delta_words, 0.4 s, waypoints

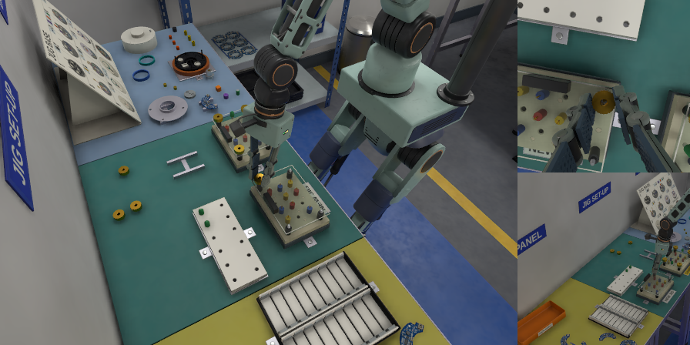R 4 666 550, -10 99 -14, -80 0 61, 25. Base. Camera 756, 0 77 64, 100 0 0

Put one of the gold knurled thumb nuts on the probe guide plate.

R down 4 away 2 tipaway 1 open 11 B500500500
